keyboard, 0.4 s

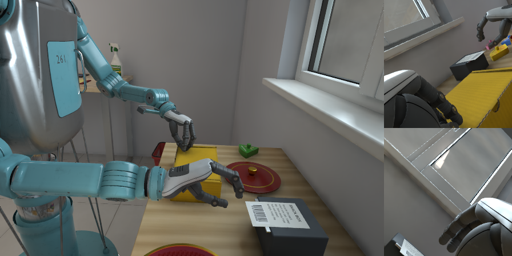R 90 296 395, 80 60 -1, 60 -80 -1, 24, tips 15 27 124, 21 66 125, 4 66 125. L -12 330 689, 18 89 -43, -80 38 46, 0, tips 14 -43 121, 23 -51 125, 3 -48 124. Base. Camera 1134, 2 35 94, 100 -4 0

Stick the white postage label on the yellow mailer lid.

R> d5 f7 w1 l2
